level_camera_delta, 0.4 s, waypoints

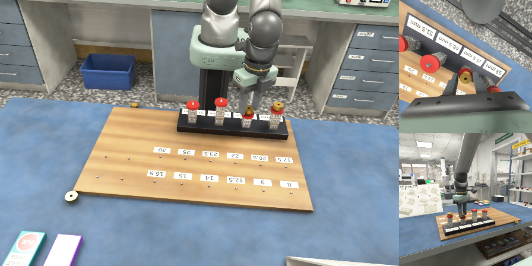R 159 481 678, -1 100 2, 86 0 51, 36. Base. Camera 579, 3 65 76, 100 -5 0

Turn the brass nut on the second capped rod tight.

R500500500500404499500 B500500500
